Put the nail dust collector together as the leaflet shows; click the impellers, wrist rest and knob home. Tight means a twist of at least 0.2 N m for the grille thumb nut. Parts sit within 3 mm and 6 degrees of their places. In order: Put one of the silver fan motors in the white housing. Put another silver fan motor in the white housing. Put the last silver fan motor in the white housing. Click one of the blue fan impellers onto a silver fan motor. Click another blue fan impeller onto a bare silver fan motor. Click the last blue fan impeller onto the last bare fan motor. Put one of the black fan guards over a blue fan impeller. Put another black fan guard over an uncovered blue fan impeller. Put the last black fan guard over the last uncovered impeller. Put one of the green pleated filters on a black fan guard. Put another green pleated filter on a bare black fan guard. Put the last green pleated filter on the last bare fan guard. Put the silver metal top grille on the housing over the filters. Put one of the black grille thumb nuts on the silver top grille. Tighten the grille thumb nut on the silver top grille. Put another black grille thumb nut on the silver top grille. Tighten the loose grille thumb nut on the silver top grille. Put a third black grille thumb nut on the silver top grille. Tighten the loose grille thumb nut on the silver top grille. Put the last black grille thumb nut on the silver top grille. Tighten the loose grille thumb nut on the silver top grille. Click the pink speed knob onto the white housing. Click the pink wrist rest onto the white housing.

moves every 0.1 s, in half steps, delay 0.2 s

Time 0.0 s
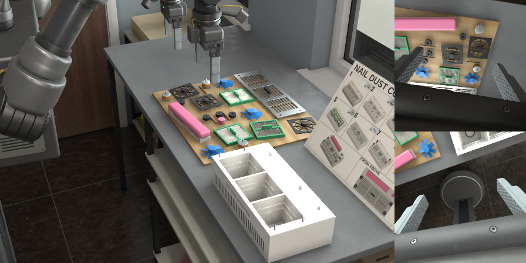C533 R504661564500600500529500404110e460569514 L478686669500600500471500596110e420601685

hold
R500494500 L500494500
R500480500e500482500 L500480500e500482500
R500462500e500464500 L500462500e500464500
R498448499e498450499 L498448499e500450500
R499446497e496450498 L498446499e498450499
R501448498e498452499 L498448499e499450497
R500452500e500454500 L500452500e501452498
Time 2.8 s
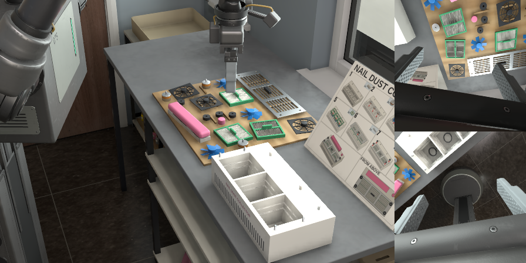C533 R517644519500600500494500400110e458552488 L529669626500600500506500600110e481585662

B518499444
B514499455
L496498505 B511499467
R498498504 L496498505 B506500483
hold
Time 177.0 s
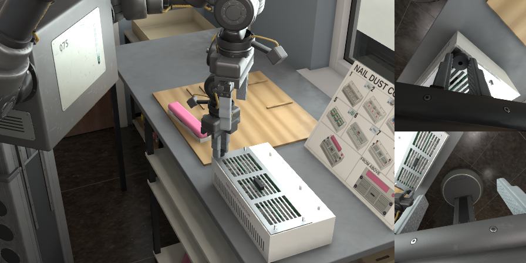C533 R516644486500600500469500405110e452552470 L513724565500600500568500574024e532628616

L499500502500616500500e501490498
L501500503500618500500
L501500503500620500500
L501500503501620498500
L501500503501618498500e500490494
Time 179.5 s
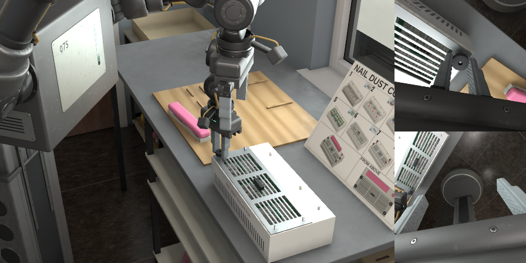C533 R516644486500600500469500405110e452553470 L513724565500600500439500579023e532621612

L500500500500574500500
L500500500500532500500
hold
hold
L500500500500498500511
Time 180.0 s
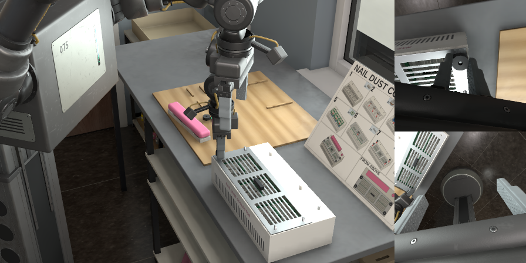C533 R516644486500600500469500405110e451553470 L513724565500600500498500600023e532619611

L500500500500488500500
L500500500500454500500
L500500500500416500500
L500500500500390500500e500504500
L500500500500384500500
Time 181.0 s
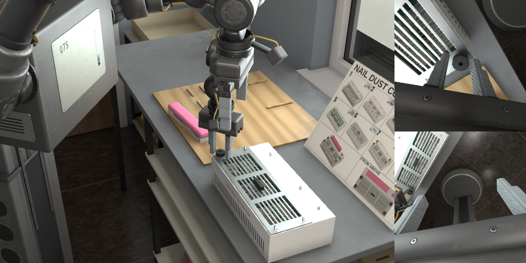C533 R516644486500600500469500405110e451553470 L513724565500600500407500538034e532621613

L500500500500382500500
L500500500500380500500e500504504
L500500500500380500500
L500500500500380500500
L498500499500382500500
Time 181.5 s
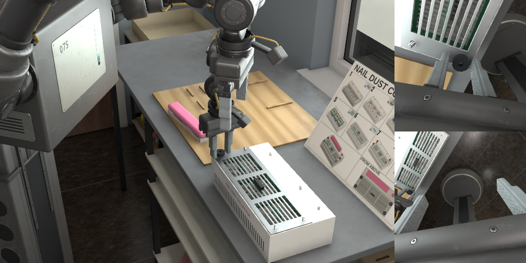C533 R516644486500600500469500405110e452553470 L513724565500600500413500451034e532623614

L500500500500382500500e500502500
L500500500500382500500
L500500500500380500500
L498500499500382500500
L500500500500382500500
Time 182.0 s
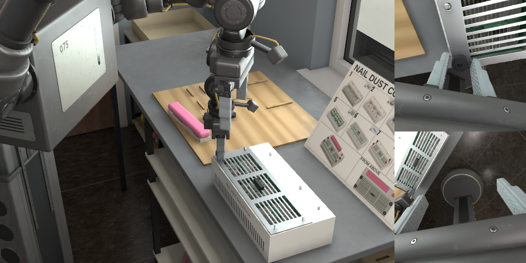C533 R516644486500600500469500405110e452553470 L513724565500600500495500400034e532624614

L500498500502380501500e500502496
L500500500502382501500
L500500500500382500500
L500500500500382500500
Re501500498 L499500502500380500500e499504502
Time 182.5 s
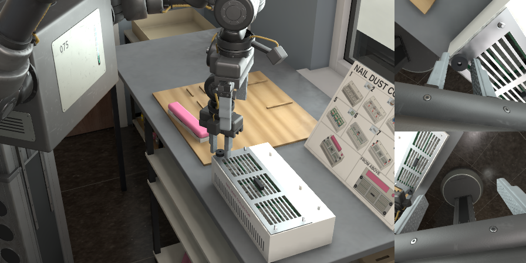C533 R516644486500600500469500405110e452553470 L513724565500600500587500450034e532626615

L500500500500380500500
L500500500500382500500
L498500499500382500500
Re500500500 L498500499500390500500e499504502
L500498500500426500500
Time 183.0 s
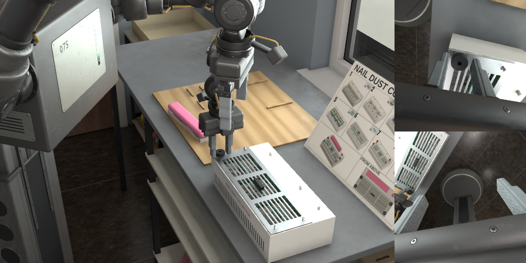C533 R516644486500600500469500405110e452553470 L513724565500600500589500546034e532628616

hold
hold
hold
L500500500500502500479
L500500500500510500500
L500500500500546500500
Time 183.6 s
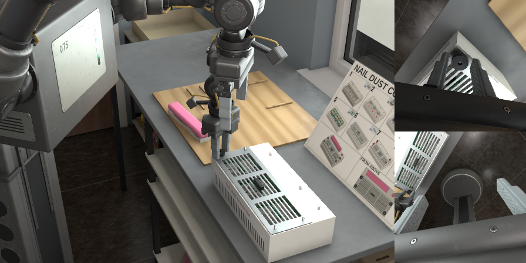C533 R516644486500600500469500405110e452553470 L513724565500600500562500579034e532629616

L500500500500584500500
L500500500500610500500e500490494
L500500500500616500500
L501500503500616500500
L501500503500616500500
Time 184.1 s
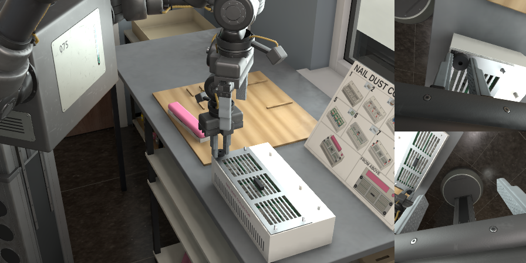C533 R516644486500600500469500405110e452553470 L513724565500600500594500533024e532628616

L501500503500618500500e500492496
L502500501500620500500
L502500501501618498500
L502500501501618498500
L502500501500618500500e501490498
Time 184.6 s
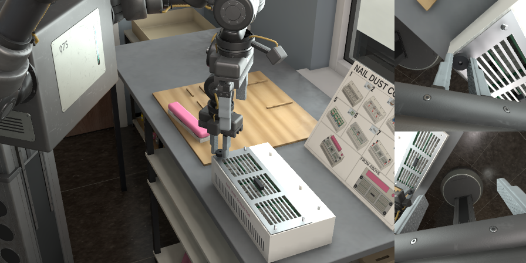C533 R516644486500600500469500405110e452553470 L513724565499600500580501439024e532626615

L504500502500618500500
L504500502498618499500
L504500500498618499500e499492497
L503500499498618499500
L503500499500620500500
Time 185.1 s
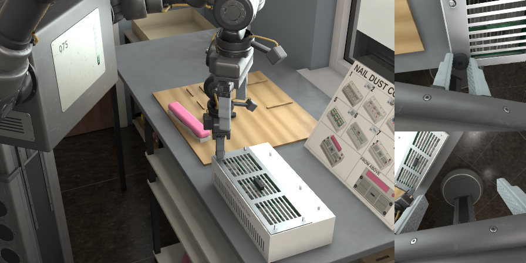C533 R516644486500600500469500405110e452553470 L513724565500600500493500400024e532625614

L503500499498618499500e499492493
L503500499498616499500
L503502499498618499500
L503502499500618500500
L503502499500620500500e499492491
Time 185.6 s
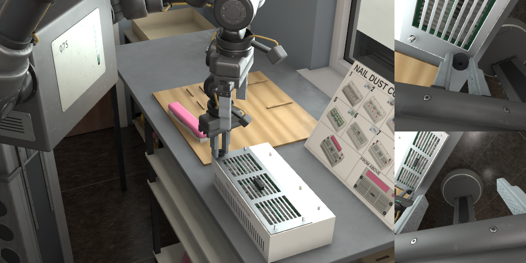C533 R516644486500600500469500405110e452553470 L513724566500600500412500452024e532623613

L503502499500618500500
L501502498500618500500
L501502498500620500500
L501502498500618500500e501492498
L501502498500618500500
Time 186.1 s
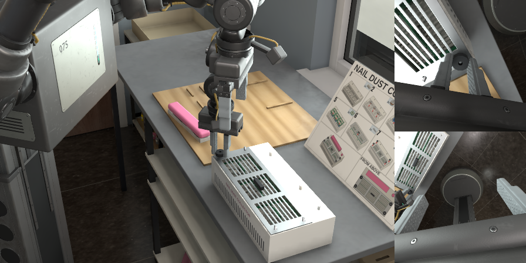C533 R516644486500600500469500405110e452553470 L513725566500600500408500539024e532621612

L501502498500618500500
L501502498500610500500e501492498
L500502500500576500500
hold
hold
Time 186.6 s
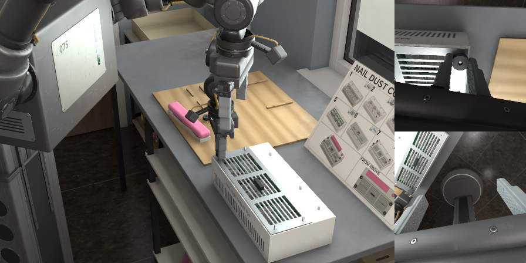C533 R516644486500600500469500405110e452553470 L513725565500600500481500598024e532620611

hold
L500502500500498500510
L500502500500488500500
L500502500500454500500
L500500500500418500500
L500500500500394500500e500504500
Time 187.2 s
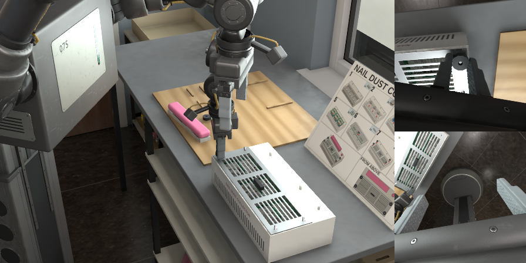C533 R516644486500600500469500405110e452553470 L513725565500600500493500600024e532619611

L500500500500384500500
L500500500500384500500
L498500499500384500500
L500500500500386500500e500504504
L500500500500384500500
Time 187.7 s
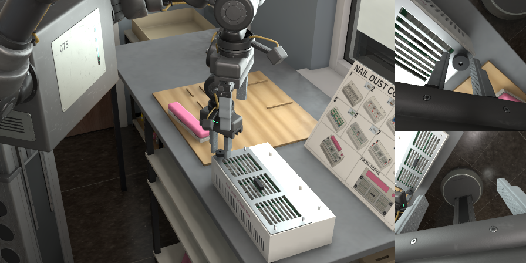C533 R516644486500600500469500405110e452553470 L513725565500600500416500555034e532621612

L500500500500386500500
L498500499500386500500
L500500500500386500500e500506504
L500500500500386500500
L500498500500384500500
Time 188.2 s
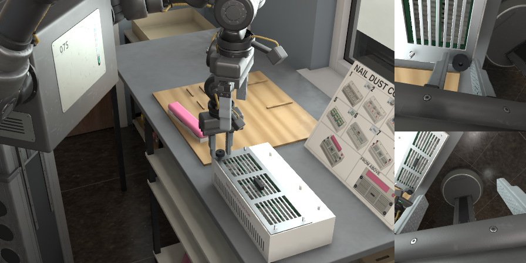C533 R516644486500600500469500405110e451553470 L513725565500600500407500463034e532623613

L498500499500384500500e500502500
L500500500501386498500
L500500500501386498500
L500498500500386500500
L500498500500386500500
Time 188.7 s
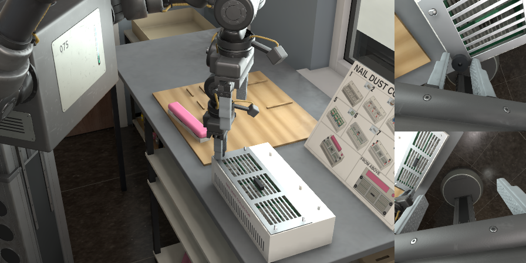C533 R516644486500600500469500405110e452553470 L513725565500600500479500402034e532624614

L500500500500384500500e500504500
L500500500500384500500
L498500499500384500500
L498500499500384500500
Re500500500 L500500500500386500500e499504502
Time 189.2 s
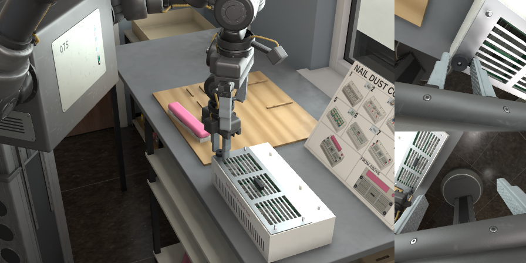C533 R516644486500600500469500405110e452553470 L513724565500600500568500427034e532626615

L500500500500386500500
L500500500500384500500
L500500500500392500500
L500500500500428500500
L500500500500468500500
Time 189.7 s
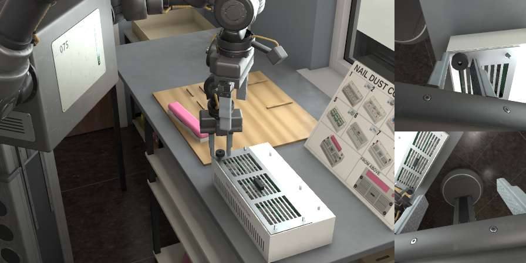C533 R516644486500600500469500405110e452553470 L513724565500600500599500515034e532628615

hold
L500498500
hold
hold
L500500500500504500480e501490498
